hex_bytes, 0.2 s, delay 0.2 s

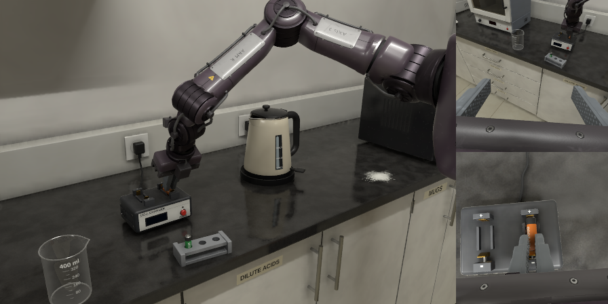R -154 439 966, -29 86 41, 82 0 57, 8. L 301 185 435, -80 41 43, 49 4 87, 110. Camera 538, 0 34 94, 100 0 0

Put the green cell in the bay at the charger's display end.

6FA7DA6B08867D470FAEE7FF80A7F07FF800800000
